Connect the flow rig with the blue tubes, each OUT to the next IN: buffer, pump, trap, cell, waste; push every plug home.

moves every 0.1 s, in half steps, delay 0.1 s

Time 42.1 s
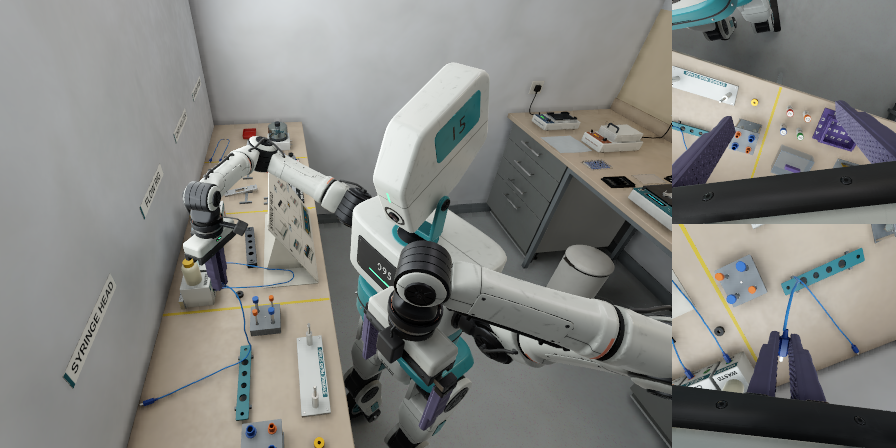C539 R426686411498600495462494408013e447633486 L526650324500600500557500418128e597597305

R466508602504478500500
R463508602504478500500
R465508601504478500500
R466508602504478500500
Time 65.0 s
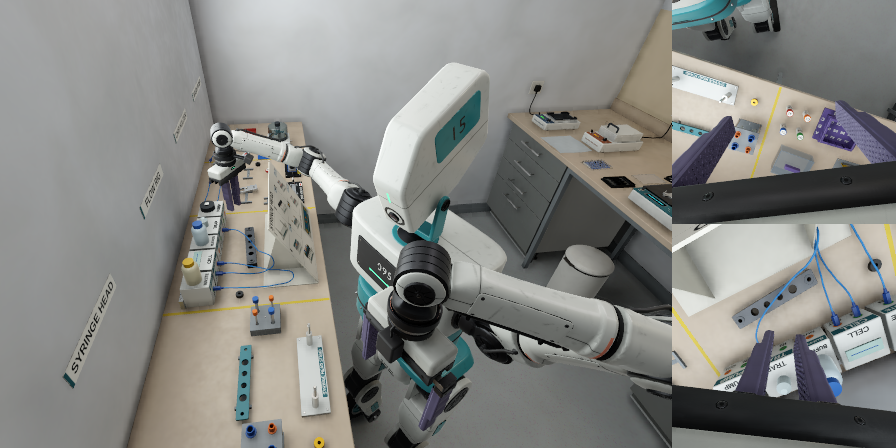C539 R414695506499600500455500411026e480660523 L526650324500600500557500418128e597596305

R529452464499526498500e513454506 Le498502501
R530452465499526498500e514454503
R531444462499526498500e515448502
R535438458499528498500e513442499
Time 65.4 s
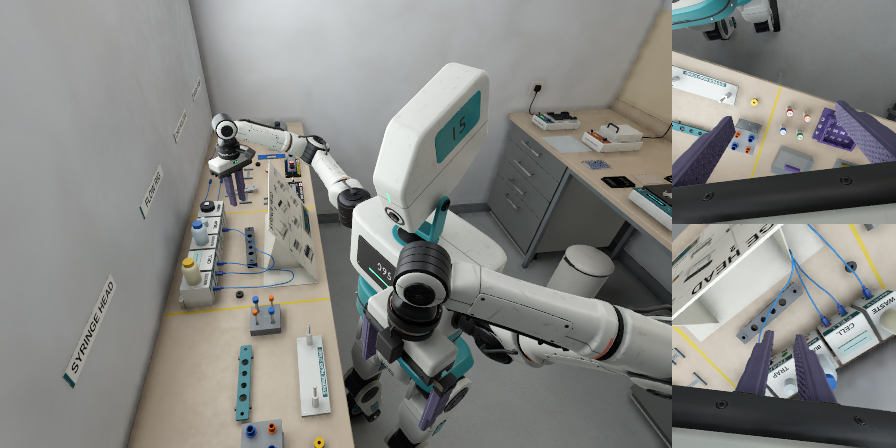C539 R419685499500600500440500420026e483650524 L526650324500600500557500418128e597596305

R533444461499520498500e512448497
R526456470500508500500e510462497
R515474482e508476498
hold
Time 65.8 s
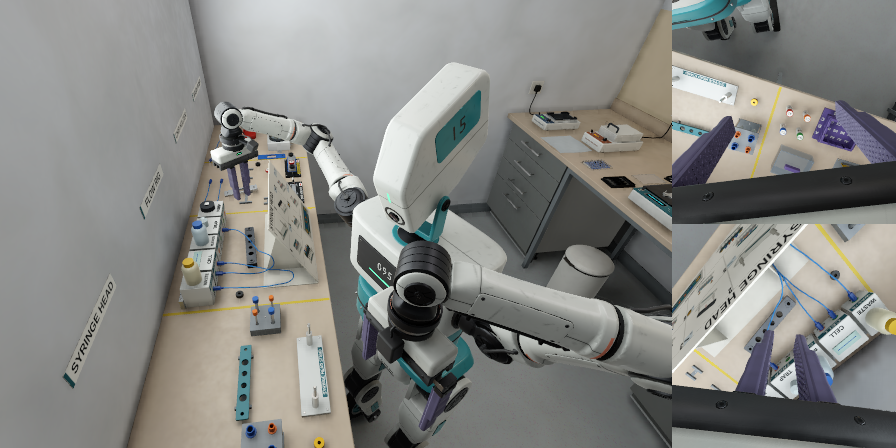C539 R426674491500600501429500429026e485639524 L526650324500600500557500418128e597596305

R500498500497500499500
hold
hold
B499500502
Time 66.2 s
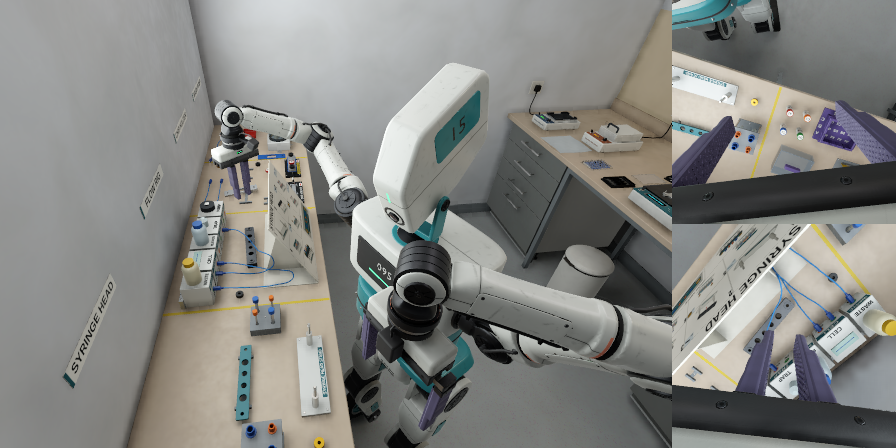C539 R427672491500600500429500429026e486638524 L526650324500600500557500418128e597597305

B498500508
B496500516
B494500524
R499500498 L502500499 B493500532
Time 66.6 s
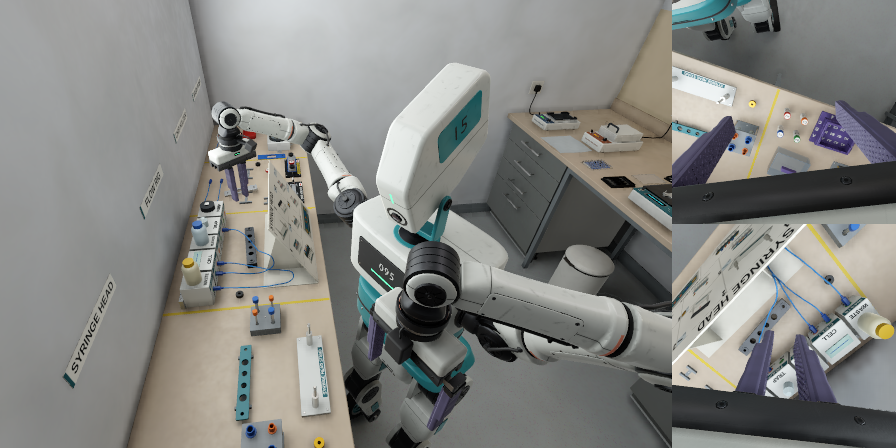C539 R425672487500600499432500427026e484638522 L530650323500600500560500420128e601597307

B491500539
L502500499 B489499545
R502500499 B488499552
B487499558
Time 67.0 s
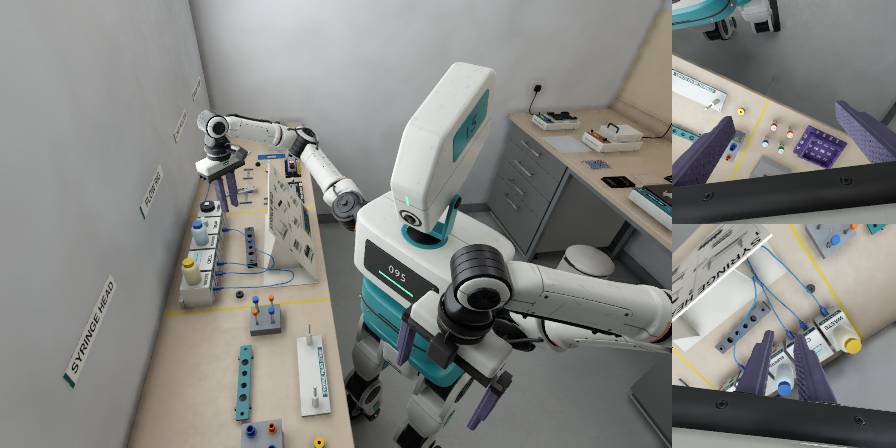C539 R421672474500600500440500420026e474638515 L542650323500600500568500427128e616597315

B485499563
R499500498 B484499567
B483499571
L501500502 B483499575
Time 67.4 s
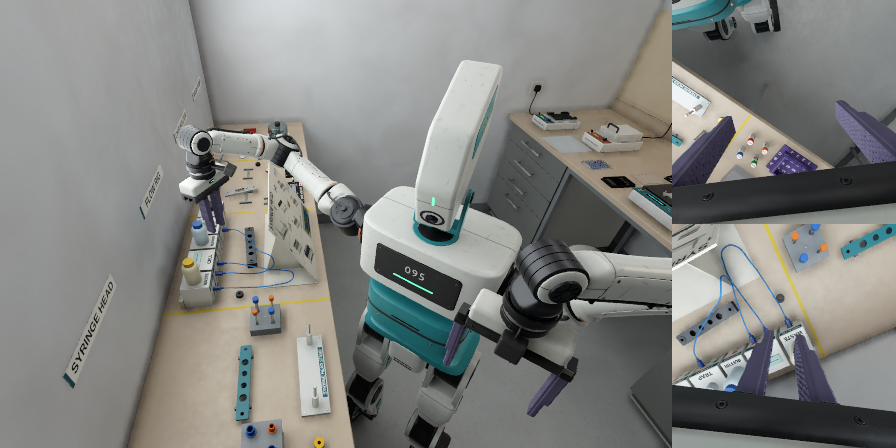C539 R416672451500600500456500410026e460638501 L564650326500600500581500441128e638597332

B482499578
B481499580
B481499581
B481498582
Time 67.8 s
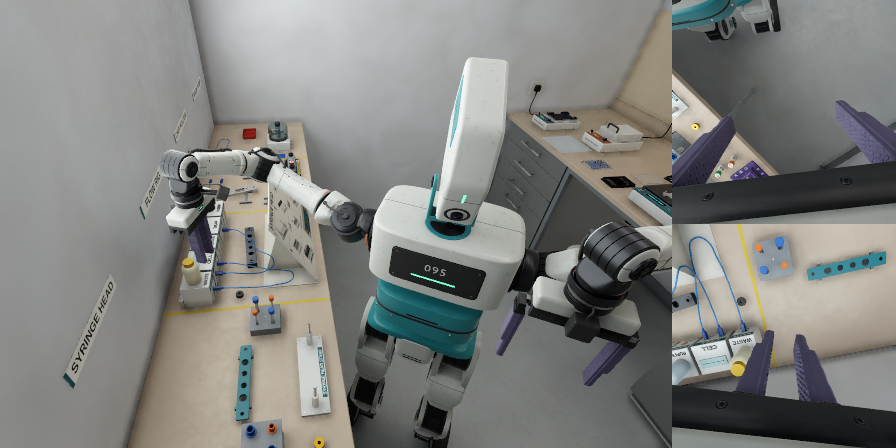C539 R417672421501600500479500402026e448638481 L591650335500600500592500462128e661597358

B481498582
B481499581
B481499579
B482499577
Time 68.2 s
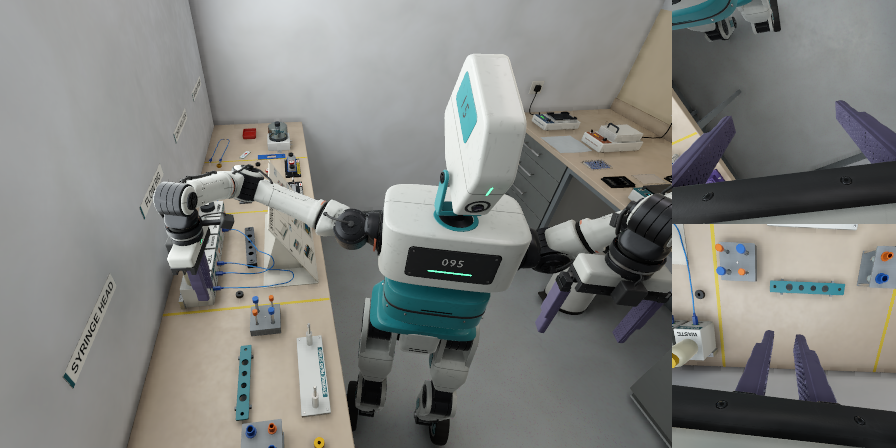C539 R427672387501600500507500400026e440638456 L618650353500600500599500489128e677597391

B483499574
B483499570
B484499565
B486499561
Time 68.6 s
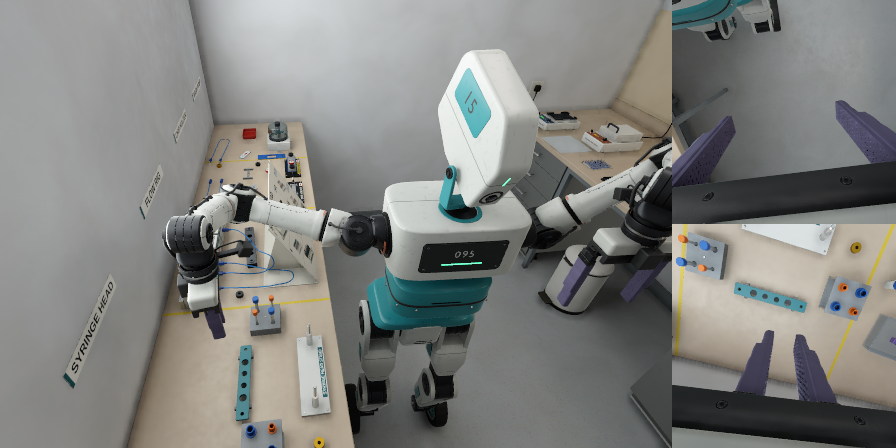C539 R441672363500600500529500404026e439638433 L635650373500600500599500512128e684597424

B487499555
B488499549
R498500501 B490499543
B492500536
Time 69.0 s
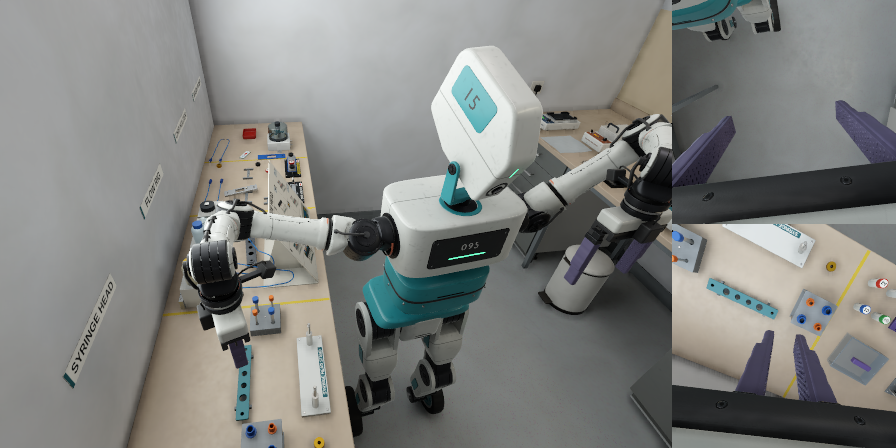C539 R455672349500600500544500410026e441638416 L644650390500600500596500528128e685597449

B494500529
R500500500 L501500497 B495500522
B496500514
R498500501 L499500498
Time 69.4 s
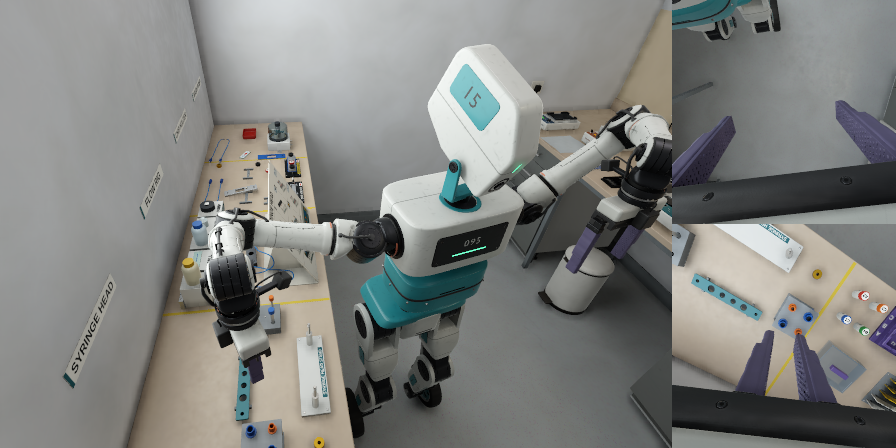C539 R462672342500600500552500414026e444638407 L648650398500600500593500536128e683597463

R498500501 B497500500
B492500497
L498500501 B484500495
B476500492
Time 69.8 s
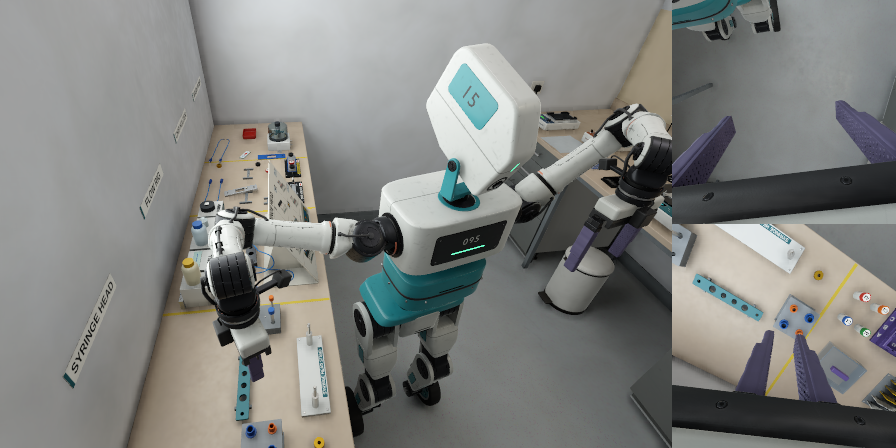C539 R461672344500600500551500414026e443638409 L647650400500600500593500536128e682597465

B469500490
B463501488
B457501486
B452501483
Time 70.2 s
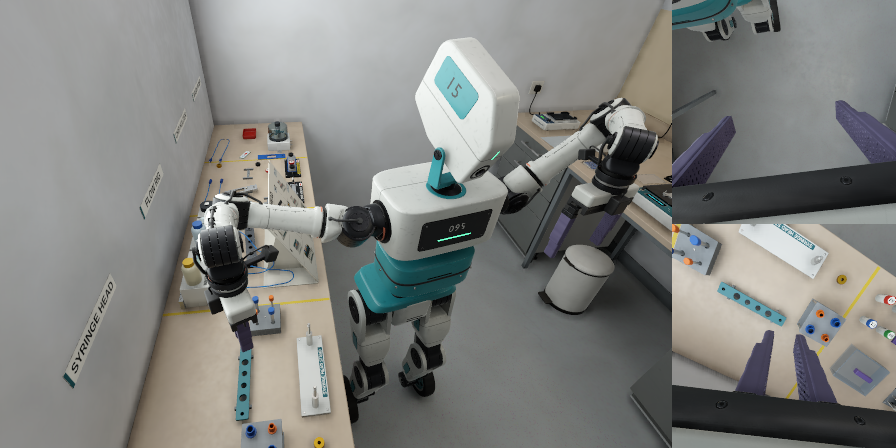C539 R453672362501600500549500413026e438638424 L640650411500600500595500532128e678597474

B447501482
B442501480
B438501479
R499500503 B435501478
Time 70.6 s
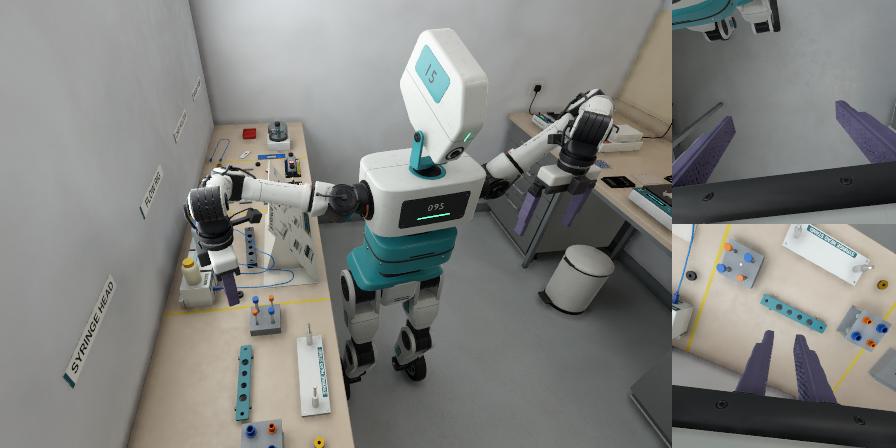C539 R440672392501600500543500410026e429638454 L630650430500600500596500527128e671597490

B433501477
B431501477
B429502476
B429502476
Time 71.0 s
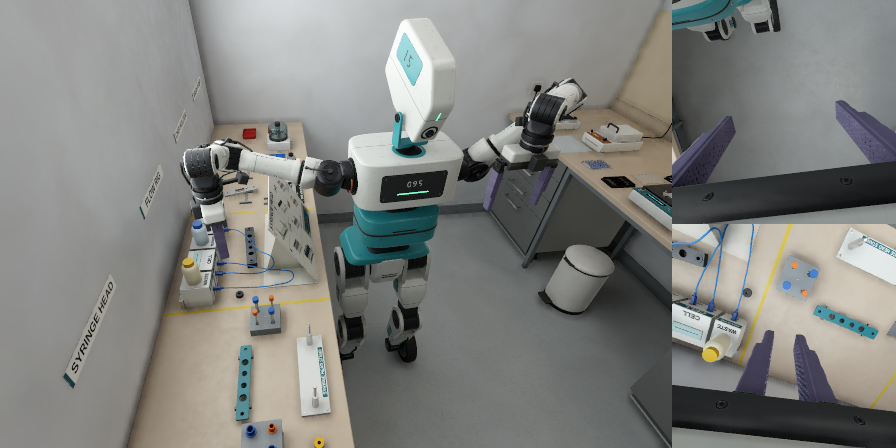C539 R426673430501600500537500407026e419638492 L618650455500600500598500520128e664597511

B430502476
B431501477
B433501478
B436501478
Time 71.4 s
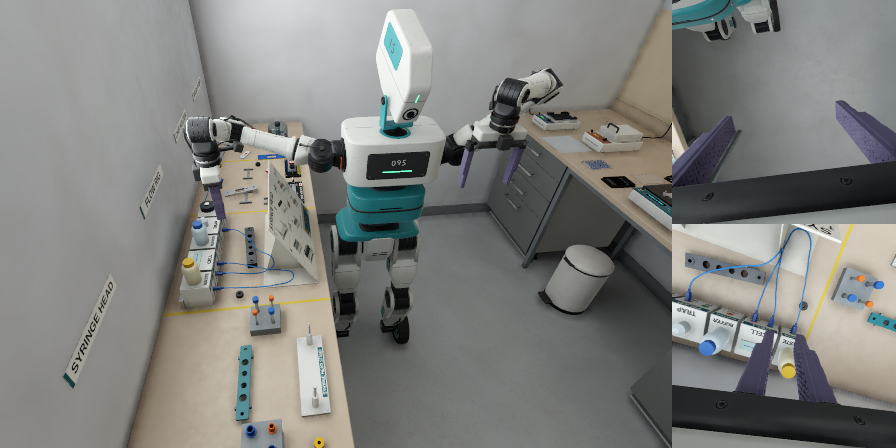C539 R414672470501600500530500405026e413638533 L608650481500600500599500513128e658597533

B440501479
B444501481
R501500497 B448501483
B453501484
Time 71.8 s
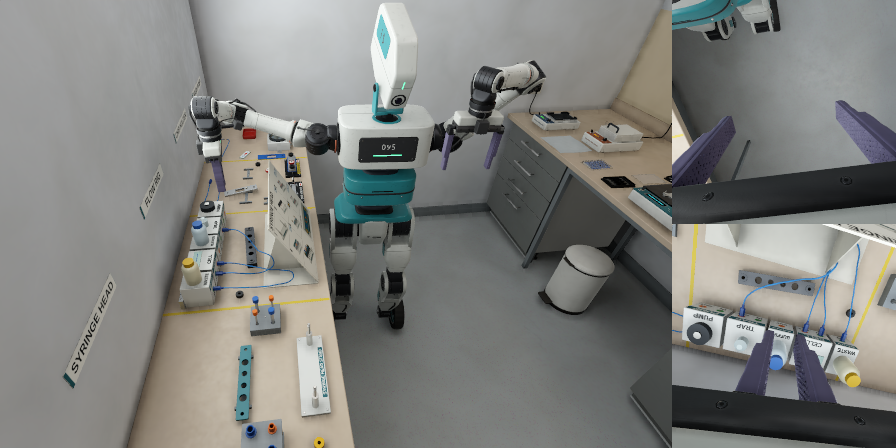C539 R407672505501600500524499403026e409638568 L601650503500600500600500506128e654597553

B459501486
B465500488
B472500490
B479500493
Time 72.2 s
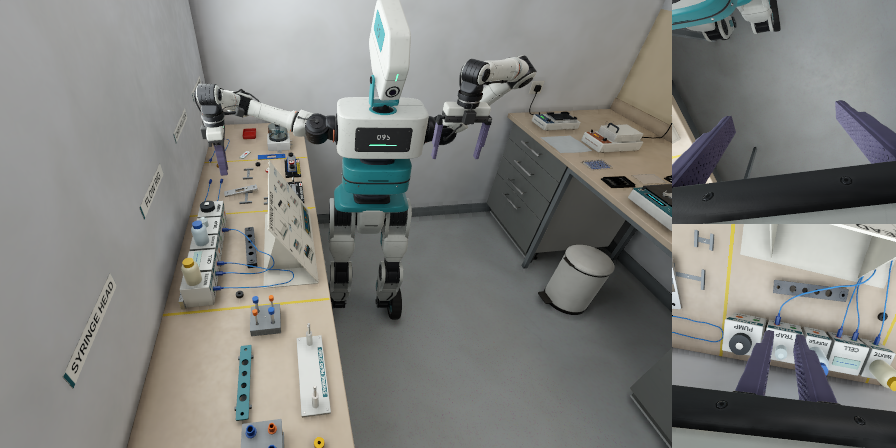C539 R404672528501600500520499402026e408638593 L597650519500600500600500502128e652597567

B485500495
B492500498
B499500495
B502500484
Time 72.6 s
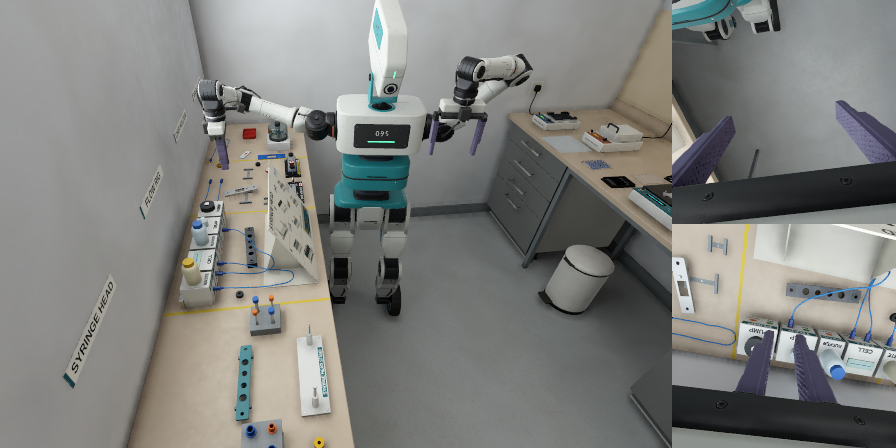C539 R403672535501600500519499402026e408638602 L596650524500600500600500501128e651597572

B503500469
R499500503 B504500454
R498500504 B505500443
R498500501 L497500499 B506500435
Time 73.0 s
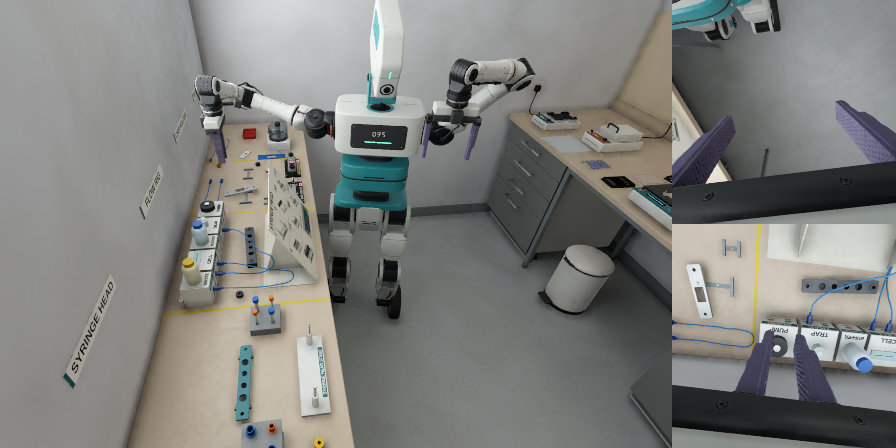C539 R397672549500600500508500400026e409638612 L588650516500600500600500490128e649597562

B506500431
B506499431
R499500503 B506499435
B506500442
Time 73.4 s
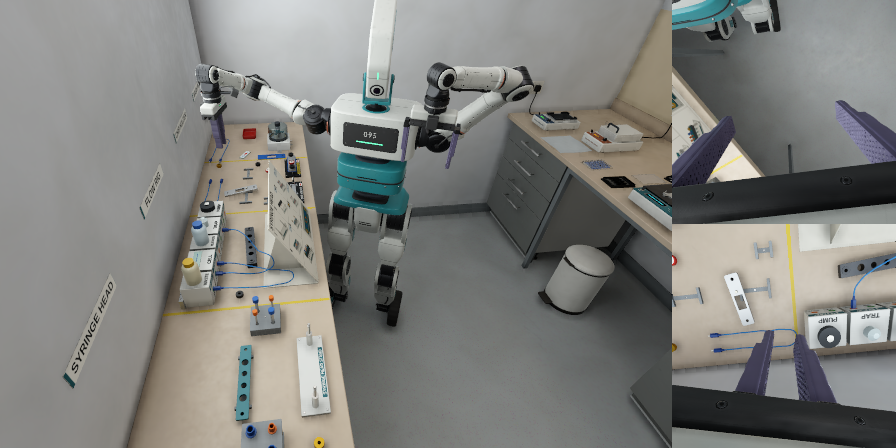C539 R389672578500600499487500401026e414638637 L569650506500600500595500470128e638596538

R502500499 B505500452
B503500465
L502500499 B501500481
R499500498
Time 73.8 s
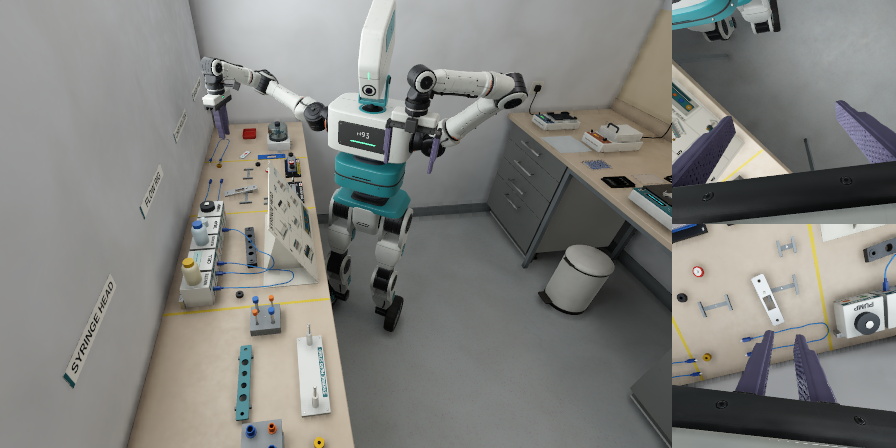C539 R387672597500600499474499403026e422638654 L556650501500600500590500457128e628596522

L503500501
R501500497
L500500500
hold
